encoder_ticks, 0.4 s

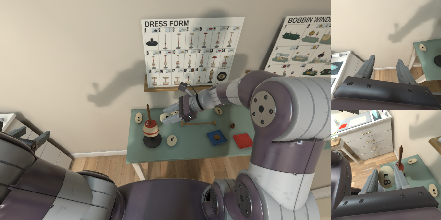R joints 2 -5 28 114 -116 -62 -128, 365 -24 334, 8 79 -61, 99 -10 -1, 43. L joints 80 -19 26 127 -103 -55 -151, 284 439 370, 83 14 -54, -8 -93 -37, 61. Torso joints 731. Base. Camera 17 -3 802, 63 -3 -77, -4 -100 0
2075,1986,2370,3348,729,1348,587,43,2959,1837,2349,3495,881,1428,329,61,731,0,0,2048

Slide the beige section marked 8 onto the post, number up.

1952,2020,2325,3278,709,1325,676,38,2960,1837,2349,3495,881,1427,330,61,731,0,0,2048
